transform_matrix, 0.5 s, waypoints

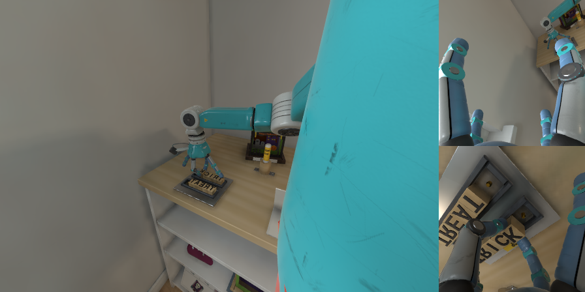R 435 -465 38, -6 -4 -100, 2 -100 4, 22, tips 0 -17 124, 89 0 114, 0 19 123, -88 0 116. L 410 290 410, 36 -93 -7, -92 -37 11, 126, tips 0 73 123, 73 0 123, 0 -73 123, -73 0 123. Base. Head -59 25. Camera 123 -79 375, 47 -78 -42, -86 -51 0
right matrix: 0.998 0.022 -0.059 0.435 0.020 -0.999 -0.037 -0.465 -0.060 0.035 -0.998 0.038; gripper: 0.022; thumb: 0.000 -0.017 0.124; index: 0.089 0.000 0.114; middle: 0.000 0.019 0.123; ring: -0.088 0.000 0.116
left matrix: 0.132 -0.924 0.359 0.410 -0.024 -0.365 -0.931 0.290 0.991 0.114 -0.070 0.410; gripper: 0.126; thumb: 0.000 0.073 0.123; index: 0.073 0.000 0.123; middle: 0.000 -0.073 0.123; ring: -0.073 0.000 0.123
base: 0.000 0.000 0.000
head: -1.030 0.437

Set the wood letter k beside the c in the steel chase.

right matrix: 0.998 0.023 -0.058 0.432 0.021 -0.999 -0.036 -0.465 -0.058 0.035 -0.998 0.032; gripper: 0.007; thumb: 0.000 -0.013 0.122; middle: 0.000 0.013 0.121; ring: -0.091 0.000 0.112
left matrix: 0.131 -0.924 0.359 0.410 -0.024 -0.365 -0.931 0.290 0.991 0.114 -0.070 0.410
